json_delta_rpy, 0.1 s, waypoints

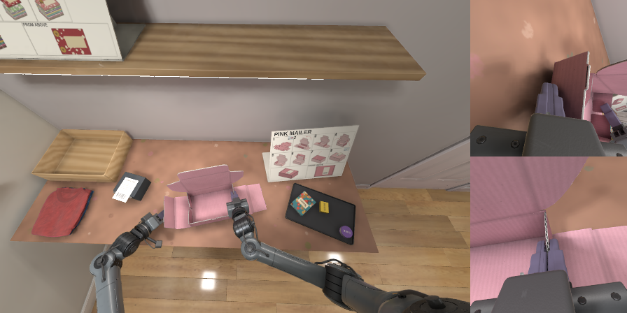R 463 -77 50, 82 -3 -57, -5 -100 -1, 6. L 477 249 47, 58 -60 -55, -4 -69 72, 0. Base. Camera 224 -18 877, 47 -13 -87, -27 -96 0

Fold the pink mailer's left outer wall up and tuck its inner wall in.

{"right": {"position": {"x": -0.6, "y": -1.2, "z": -9.5}, "rotation": {"roll": -0.9, "pitch": 0.4, "yaw": 0.7}, "grip": 0.00}, "left": {"position": {"x": -0.2, "y": -4.8, "z": 8.5}, "rotation": {"roll": -3.4, "pitch": 0.0, "yaw": 0.1}}, "base": {"forward": 0.3, "left": 0.0, "turn_left": 0.0}}
